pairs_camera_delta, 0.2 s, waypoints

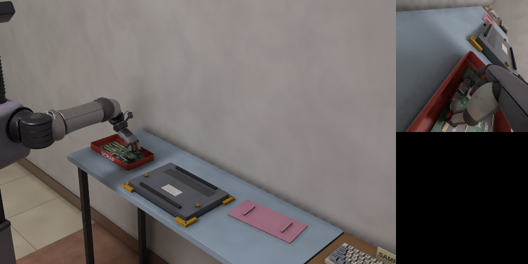R -275 90 2104, 6 86 51, 69 33 -64, 21, tips 14 16 91, 14 62 92, 5 38 53, -8 37 47. Base. Camera 991, 3 -90 -43

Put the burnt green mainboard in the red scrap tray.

position x=+0 y=+2 z=+1 rotation rx=-0.4 ry=-0.5 rz=+1.0 grip=-15 thumb thumb_x=+1 thumb_y=+13 thumb_z=-5 index index_x=+2 index_y=-12 index_z=-6 middle middle_x=+0 middle_y=+0 middle_z=+1 ring ring_x=+0 ring_y=+0 ring_z=+0 | base forward=+0 left=+0 turn_left=+0.0
